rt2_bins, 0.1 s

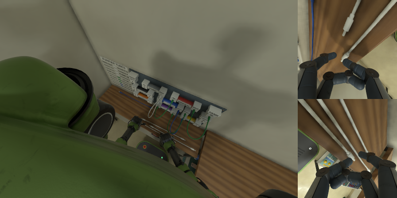R 288 -89 788, 42 -42 -80, 69 -42 59, 0, tips 0 3 139, 12 35 146, -12 -21 98. L 295 297 792, 43 41 -80, -72 -38 -58, 0, tips 0 -2 140, 12 -34 147, -12 21 98. Base. Camera 89 33 1795, 43 24 -87, 49 -87 0

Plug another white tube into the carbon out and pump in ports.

0 129 127 124 128 128 128 255 128 128 128 128 128 128 128 128 128 128 128 124 128 128 128 255 128 128 128 128 128 128 128 128 128 128 128 128
